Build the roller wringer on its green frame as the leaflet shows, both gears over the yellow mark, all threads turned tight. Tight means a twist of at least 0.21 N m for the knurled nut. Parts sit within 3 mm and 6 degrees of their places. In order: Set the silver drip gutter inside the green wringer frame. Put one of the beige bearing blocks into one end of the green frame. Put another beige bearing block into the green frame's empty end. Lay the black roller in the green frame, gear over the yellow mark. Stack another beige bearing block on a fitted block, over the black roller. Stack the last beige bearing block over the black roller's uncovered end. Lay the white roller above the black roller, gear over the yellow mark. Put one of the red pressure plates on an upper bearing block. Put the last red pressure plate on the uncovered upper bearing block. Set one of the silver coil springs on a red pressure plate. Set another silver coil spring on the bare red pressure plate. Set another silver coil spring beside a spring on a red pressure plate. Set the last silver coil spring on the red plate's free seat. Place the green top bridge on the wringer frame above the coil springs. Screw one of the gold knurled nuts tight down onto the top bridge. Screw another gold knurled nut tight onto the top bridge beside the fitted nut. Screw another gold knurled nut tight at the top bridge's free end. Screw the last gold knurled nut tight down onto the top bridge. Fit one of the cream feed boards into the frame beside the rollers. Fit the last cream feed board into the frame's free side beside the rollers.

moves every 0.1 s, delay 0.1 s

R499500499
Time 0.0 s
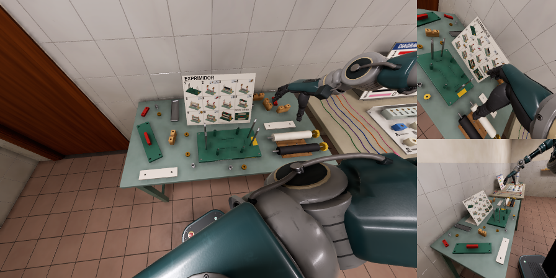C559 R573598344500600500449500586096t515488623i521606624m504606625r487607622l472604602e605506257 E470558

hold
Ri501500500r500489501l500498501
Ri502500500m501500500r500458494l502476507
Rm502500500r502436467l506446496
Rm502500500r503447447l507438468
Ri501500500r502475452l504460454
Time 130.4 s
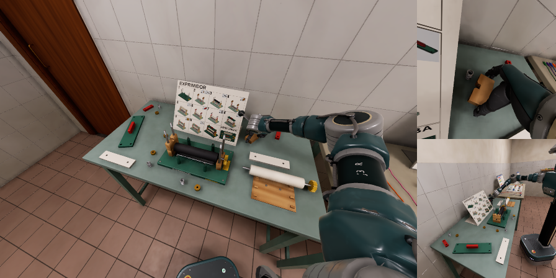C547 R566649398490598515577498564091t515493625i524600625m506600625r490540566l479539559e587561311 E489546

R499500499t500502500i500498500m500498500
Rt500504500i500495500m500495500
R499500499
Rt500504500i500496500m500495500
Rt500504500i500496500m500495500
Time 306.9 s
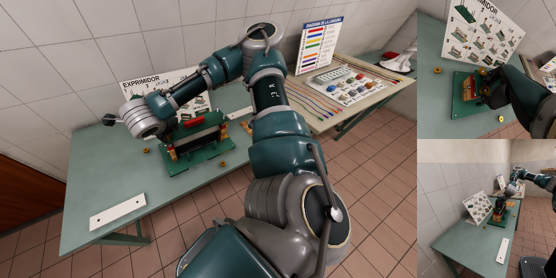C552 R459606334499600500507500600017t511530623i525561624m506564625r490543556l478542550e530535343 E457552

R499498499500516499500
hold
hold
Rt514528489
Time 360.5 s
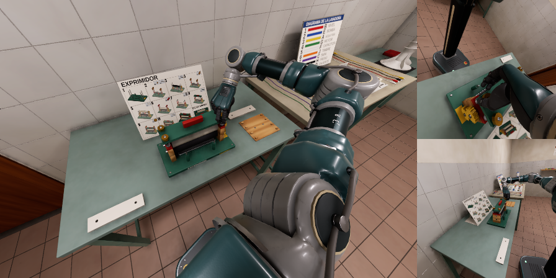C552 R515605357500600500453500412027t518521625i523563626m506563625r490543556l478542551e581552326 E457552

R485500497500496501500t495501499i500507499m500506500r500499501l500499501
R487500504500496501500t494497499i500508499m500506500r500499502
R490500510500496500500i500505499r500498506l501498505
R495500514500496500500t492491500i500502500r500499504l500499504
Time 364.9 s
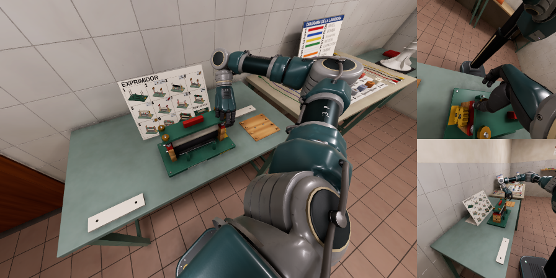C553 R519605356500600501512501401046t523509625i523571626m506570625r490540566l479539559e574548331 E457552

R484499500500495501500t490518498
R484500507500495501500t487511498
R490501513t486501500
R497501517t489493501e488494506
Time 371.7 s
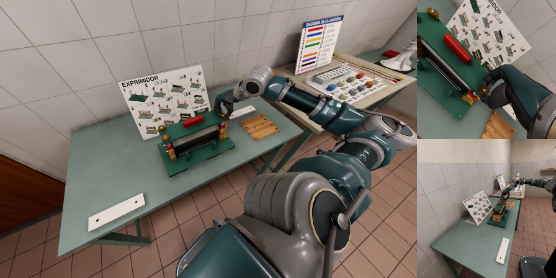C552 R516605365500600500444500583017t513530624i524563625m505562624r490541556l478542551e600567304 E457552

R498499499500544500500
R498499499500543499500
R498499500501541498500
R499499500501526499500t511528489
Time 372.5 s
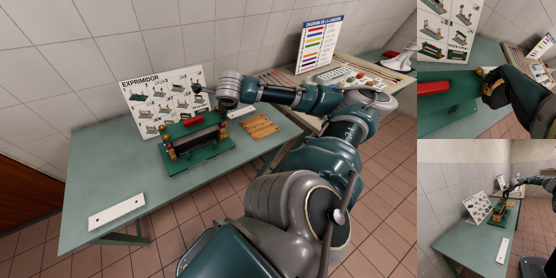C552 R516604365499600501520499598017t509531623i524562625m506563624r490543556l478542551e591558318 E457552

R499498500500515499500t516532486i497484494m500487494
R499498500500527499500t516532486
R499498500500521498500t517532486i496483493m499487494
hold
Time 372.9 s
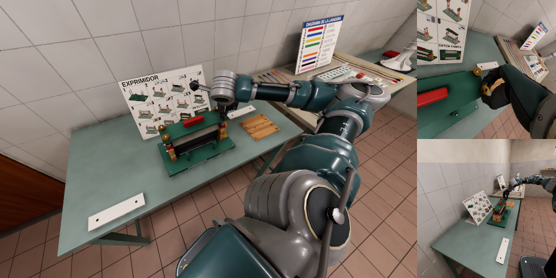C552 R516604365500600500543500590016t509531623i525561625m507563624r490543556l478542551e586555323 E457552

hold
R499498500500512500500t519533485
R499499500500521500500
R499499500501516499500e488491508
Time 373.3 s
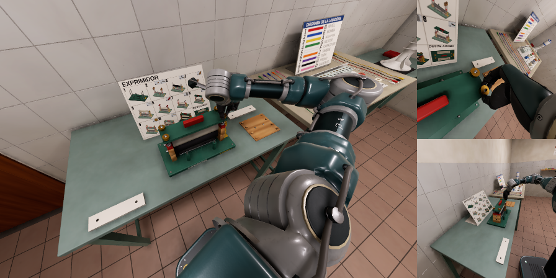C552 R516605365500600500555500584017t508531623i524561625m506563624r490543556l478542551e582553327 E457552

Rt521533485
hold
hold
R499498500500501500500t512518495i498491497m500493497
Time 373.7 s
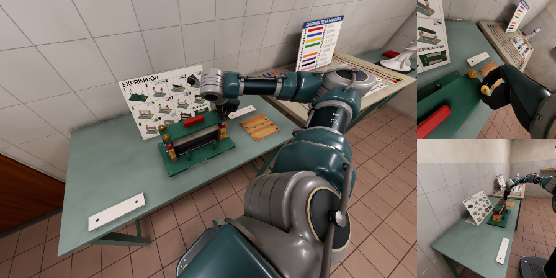C552 R516605365500600501562500579016t508531623i524561625m506563624r490543556l478542551e581552327 E457552

Rt499500500i500499500m500500501
Rt500499500i500501500m500501500
R499498499500500499500t501499500i500502500m500502500
R500499498500493499500t502499500i500503500
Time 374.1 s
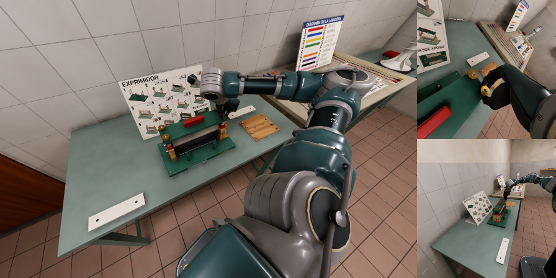C552 R516604366500600501562500579021t506528623i524563625m506565625r490543556l478542551e581552327 E457552

R501500497500486500500t502498500i500503500m500503500
R501500497500489500500t505494500i500506500m500506500r500499504l500499503
Rt507494500
Rt506497501i500504500m500503500r500498507l501498506
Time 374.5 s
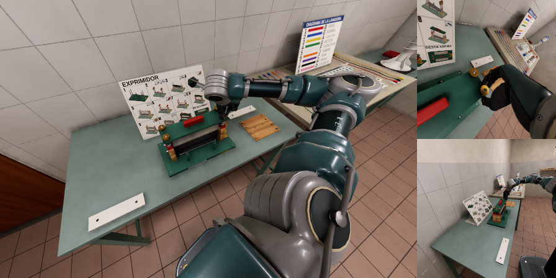C552 R516604365500600501550500586031t510524623i524568625m506570625r490542558l478541553e584554325 E457552

R500500499l500499503
Rt502499500i500503500m500501500r500500504l500500503
R501498498t501499500r500500502l500500502
R500496498r500500502
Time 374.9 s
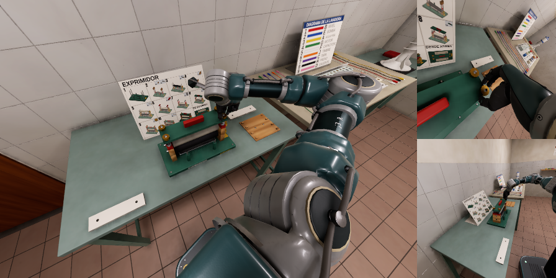C552 R516604365500600500551500586034t514522624i524571625m506572625r490541564l478540557e585554324 E457552

R500488499
R503481501500498500500r500500502l501500501
R518488509500488500500r500499501
R534501520500478500500
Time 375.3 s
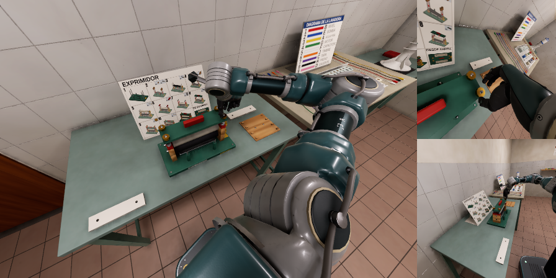C552 R520599367500600500544500590035t514522624i524572625m506572625r490541566l479540559e589556321 E457552

R537513533500473500500l500499501
R531521543500472500500e520520472
R523525550500473500500e509512486
R519526553500474501500e501503498
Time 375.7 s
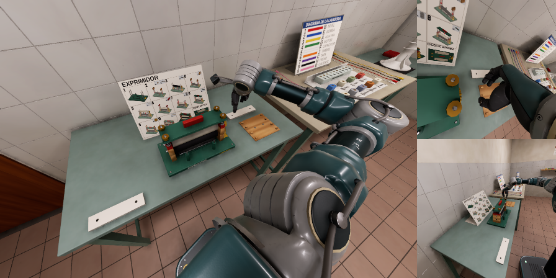C552 R533609388500600499501501600035t514522624i524572625m506572625r490540566l478539559e597564310 E457552

R518527553501476500500e495494508
R518529551501477500500e488490517
R519530550501479500500
R520530549501482501500
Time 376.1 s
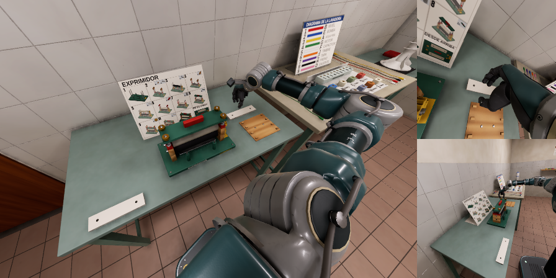C552 R541622410501600498468502595035t514522624i524572625m506572625r490540566l478539559e592560316 E457552

R519529544501486500500
R517526539502489500500
R513523530502492500500
R509520521502495500500
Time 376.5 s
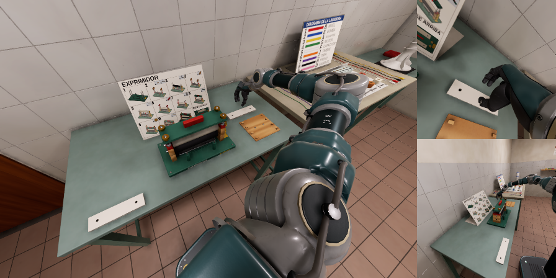C552 R548632424501600498455502589035t514522624i524572625m506572625r490540566l478539559e578555329 E457552

R505516510501497500500
R502511502
R500504498
hold
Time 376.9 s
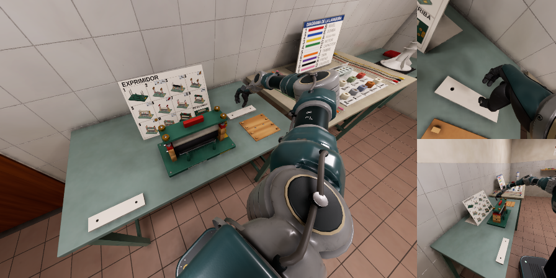C552 R549638428500600499453501588035t514522624i524572625m506572625r490540566l478539559e573557333 E457552

hold
R499499497
hold
R498498496e501508498
Re502507498
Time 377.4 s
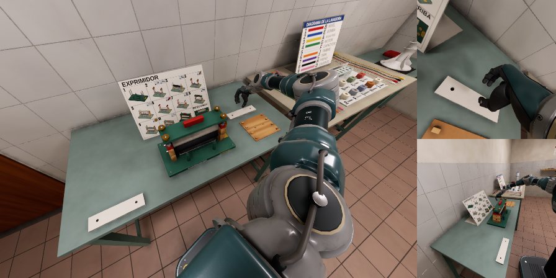C552 R549638428500600499453501588035t514522624i524572625m506572625r490540566l478539559e573558332 E457552

hold
hold
hold
Rt499491500i497493500m498493500
Rt497480501i498494501m497493502
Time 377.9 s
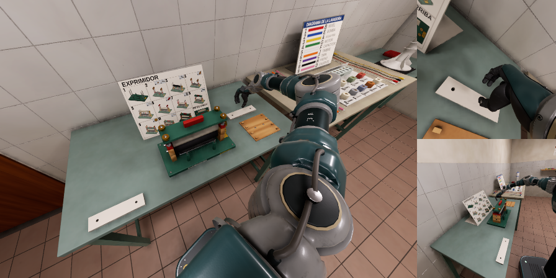C552 R549638428501600499453501588035t514521624i524572625m506572625r490540566l478539559e574558332 E457552

Rt497479501i498494501m498493502
Rt497480499i500494500m499492500
Rt497482497i500494500m500490498
Rt498483496i500493500m500490498
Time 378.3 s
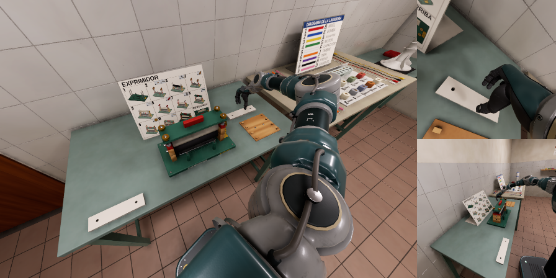C552 R549638428501600499453501588050t511498625i522564626m504562626r490540566l478539559e574558332 E457552

Rt498486496i499493500m501492498
Rt499491496i499491498
hold
hold
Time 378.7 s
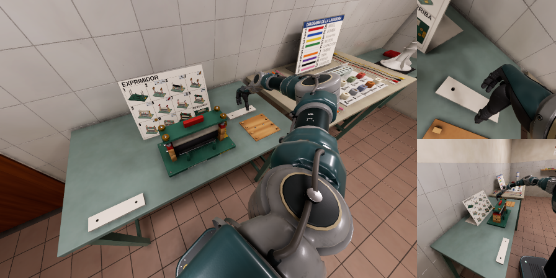C552 R549638428500600499453501588057t509482620i521554625m505553624r490540566l478539559e574558332 E457552

Rt500499500
Rt500501501
Rt500501501
Rt500499500
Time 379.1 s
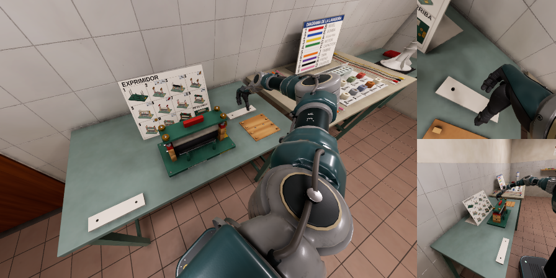C552 R549638428500600499453501588057t508480620i521552624m505552624r490540566l478539559e574558332 E457552

hold
R500498498
hold
hold
hold
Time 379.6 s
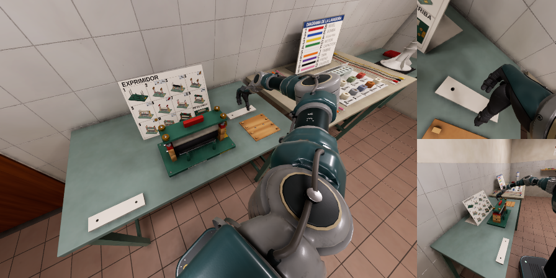C552 R549638428501600499453501588058t509479619i521552624m505552624r490540566l478539559e574558332 E457552

R498508499
R497518501
R497521501
R498518500
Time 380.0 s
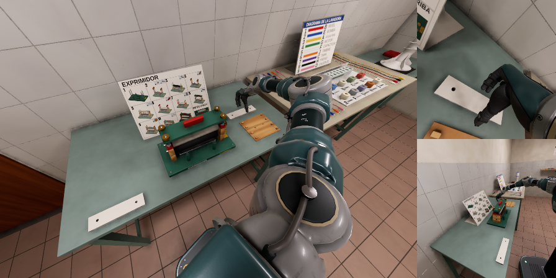C552 R548644429500600499453501588058t509479619i521552624m505552624r490540566l478539559e570562334 E457552

R499512498
R500508497
hold
Rt500501500
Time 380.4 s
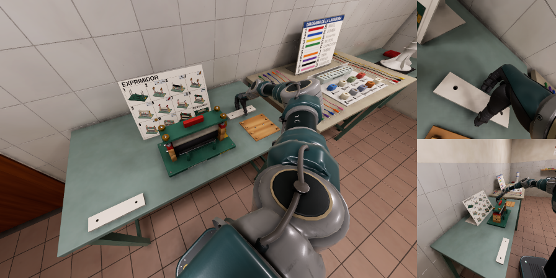C552 R548649429500600499453501588057t509480619i521552624m505552624r490540566l478539559e568564335 E457552

R500498498
hold
Rt500502501
Rt500503502
Rt501512505
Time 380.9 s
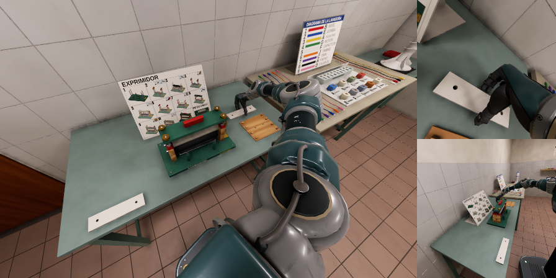C552 R548649429500600499453501588056t508481620i521552624m505552624r490540566l478539559e568564335 E457552

Rt502509503
Rt502509503
Rt502506502
Rt502511502i500499500m499499499
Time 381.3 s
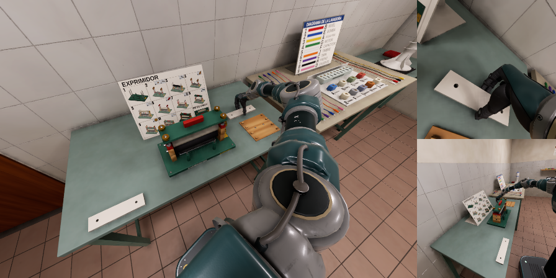C552 R548649429500600499453501588048t510490623i521553624m505553624r490540566l478539559e568564335 E457552

Rt502512502
Ri499497499m499498499
Ri499494498m500496498
Ri499493497m501494497
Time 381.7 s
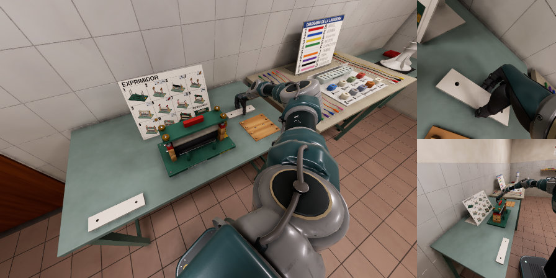C552 R548649429500600499453501588046t511493623i520554625m503554624r490540566l478539559e568564335 E457552

hold
hold
hold
R499495497
R499489497
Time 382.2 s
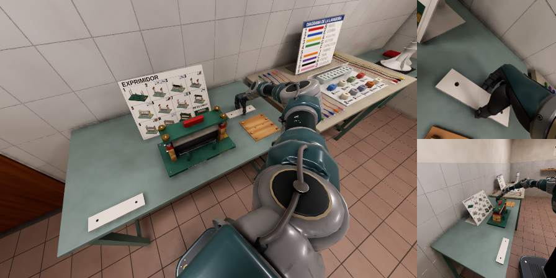C552 R548649429500600499453501588046t511492623i520553624m504552623r490540566l478539559e568564335 E457552

R499484498
R499486498
R500490497
R500494497
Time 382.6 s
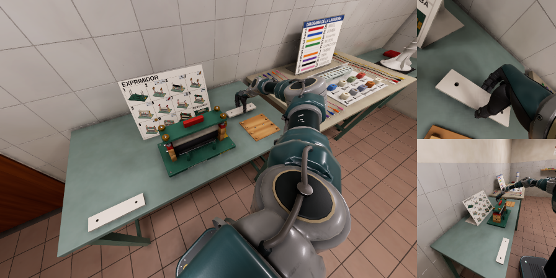C552 R548644429501600499453501588046t511492623i520553624m504552623r490540566l478539559e570562334 E457552

hold
hold
hold
R487495492
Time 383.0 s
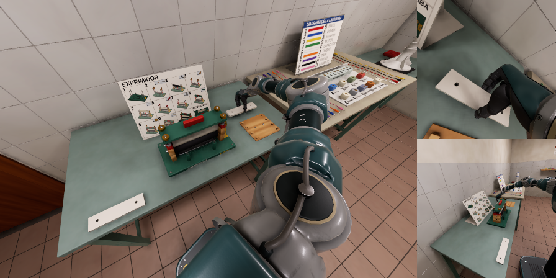C552 R548643429500600499453501588046t511492623i520553624m504552623r490540566l478539559e570562334 E457552

R473492485
R460489478
R451487474
R446486471499500500500
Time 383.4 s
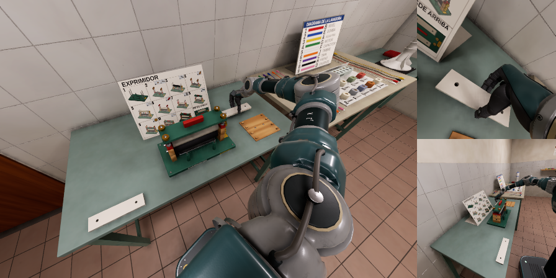C552 R532640421500600499452501588046t511492623i520553624m504552623r490540566l478539559e574557332 E457552

R445486470498500499500
R446485469497499499500
R446484469497499499500
R448485468497499499500
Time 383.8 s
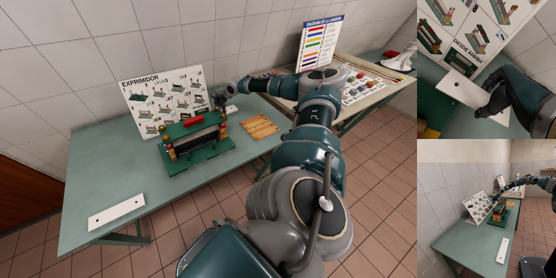C552 R509634409502600496451504587046t511492623i520553624m504552623r490540566l478539559e573554332 E457552

R448485468496499499500
R447484469496499499500e477490512
R447485469496499499500e474490513
R450485471497499499500e473491512
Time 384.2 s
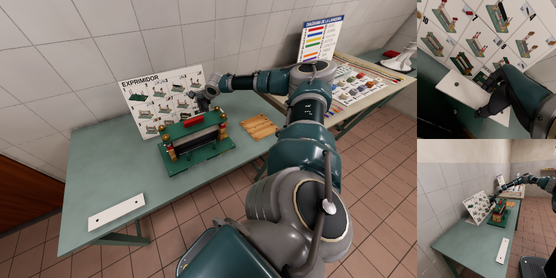C552 R486628395504599491450510586046t512492623i520553624m504552623r490540566l478539559e565551337 E457552

R455486474498499499500e472490511
R462488478498499500500
R471492482
R484500486499500500500
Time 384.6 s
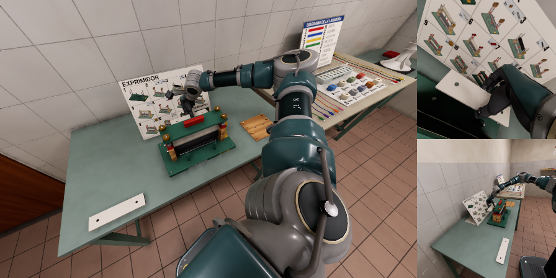C552 R470623386505599488449513585046t512492623i520553624m504552623r490540566l478539559e555547341 E457552

R495506490
R500505494
hold
hold
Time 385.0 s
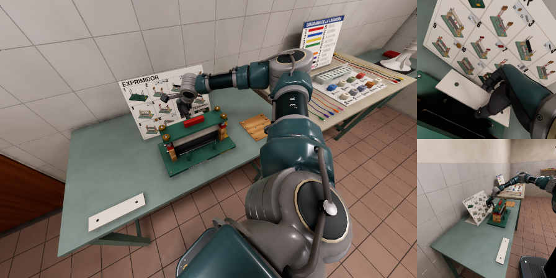C552 R469625383505599488449513585046t512492623i520553624m504552623r490540566l478539559e554548341 E457552

hold
hold
R500499500
hold
hold
R500499499
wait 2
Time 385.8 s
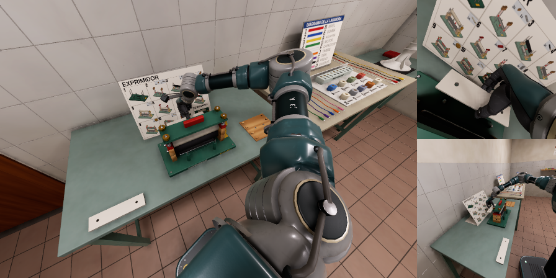C552 R469625384505599487449513585046t512492623i520553624m504552623r490540566l478539559e554548341 E457552

R504501491
R508502485501500500500
R510502482
R509502483501500500500
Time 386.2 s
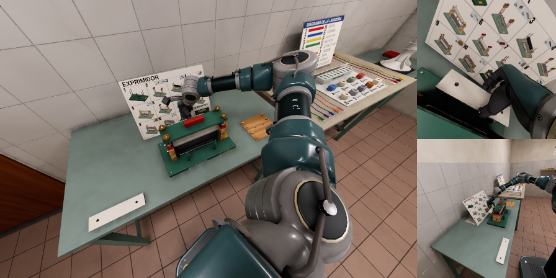C552 R472626378504599489449512585046t512492623i520553624m504552623r490540566l478539559e558549340 E457552

R506502487
R504502491
R502504495501500500500
R501506496
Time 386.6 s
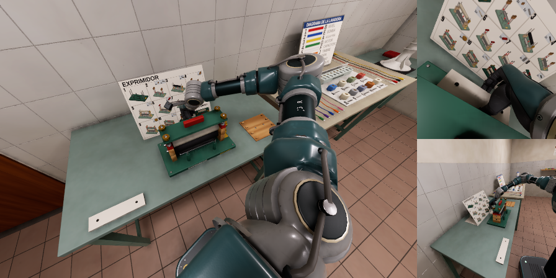C552 R473627376504599490449511586046t512492623i520553624m504552623r490540566l478539559e561550339 E457552

R501507497502500501500
R501507498
R501506498501500501500
R499504498501500501500
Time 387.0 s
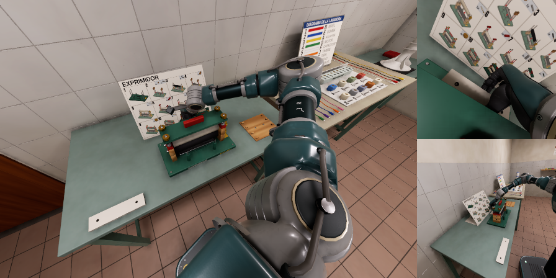C552 R474631375503600492449509586046t512492623i520553624m504552623r490540566l478539559e561551339 E457552

R500502498
hold
R500499499
hold
Rt500508502i500499500m500499500
Rt500503501m500499500
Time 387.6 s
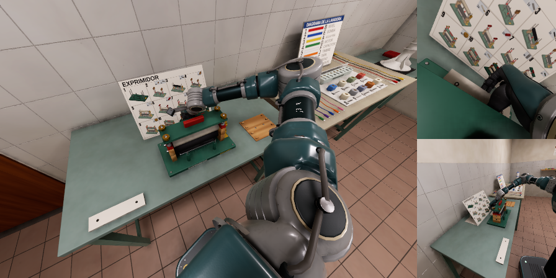C552 R474631375502600492449508586046t512492623i520553624m504552623r490540566l478539559e561551339 E457552

R500498498499500499500t500499500i500501500m500501500
R500497499
R499495500499500499500t500498500i500502500m500502500
R497491504497500498500t500497500i500504500m500504500e494493502
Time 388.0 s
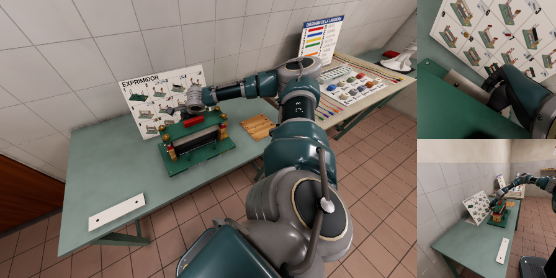C552 R474631375503600491449510586048t512491623i520554624m504553624r490540566l478539559e561551339 E457552

R494486508496500497500t502496499i501516501m500516501e488491504
R492479512t503498500i501525501m501527502e490491503
R492476512i502533501m501531502e492492502
R494480509500500500500i502531501m502532501
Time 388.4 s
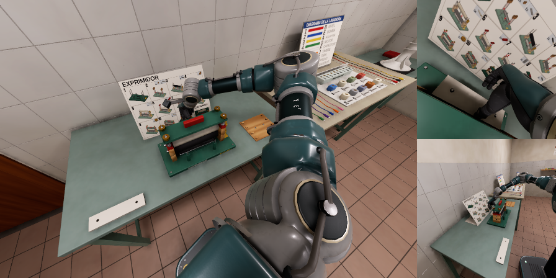C552 R471623380506599487450514585077t514487623i521579626m505579626r490540566l478539559e557547340 E457552

R496487505m501523500
Ri501512499m501513499
Rm501505499
R500499499t501501500
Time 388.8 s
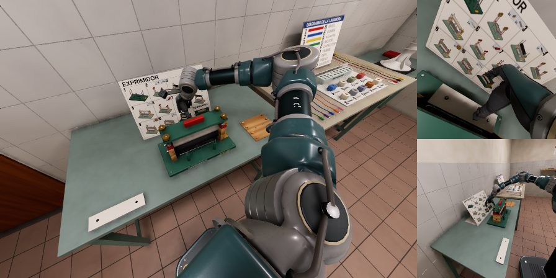C552 R470619382506599487450515585096t514487623i523601626m506601626r490540566l478539559e555546340 E457552

hold
R499499498500499500500t501508502m500498500
R493501495500493500500t500513502i501494500m500492500
R485503491501486501500t500517502i501491500m500488500
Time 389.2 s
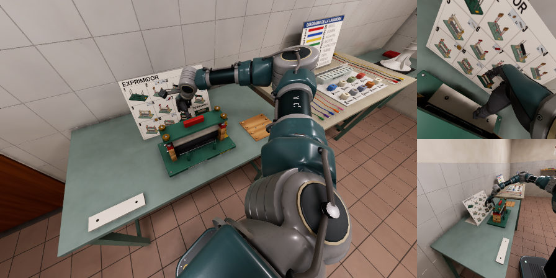C552 R468620381507599487446515583091t515494624i523600626m506599625r490540566l478539559e555546341 E457552

R475506485501478501500t500513500i500491499m500488500
R469507481501472500500t500510500i500491499m500488500
R467507478501469501500t500510500i500490500m500488500e478502506
R467507476501469501500t500512500i500488500m500488500
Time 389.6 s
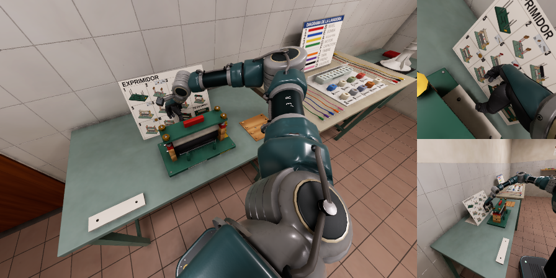C552 R457623375510599492418513556061t515509625i524587625m506584625r490540566l478539559e548547343 E457552

R469507474501468501500t500511500i500488500m500488500
R471507472500468502500t500509500i500488500m500488500
R472506470500468502500t500509500i500488500m500488500
R473506468500468502500t500510500i500488500m500489500
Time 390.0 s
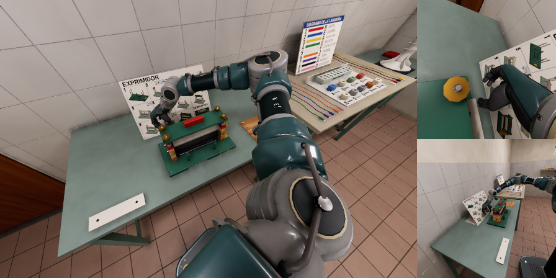C552 R442626362511599498401511507031t515523625i524570626m506567626r490540566l478539559e539551344 E457552

R474506465500468502500t500511500i500489500m500494500e477511502
R476506463500468502500t500505500i500494500m500496500
R478505460500468501500t500505500i500496500
R479505458500468501500t500504498i500497499m500497499
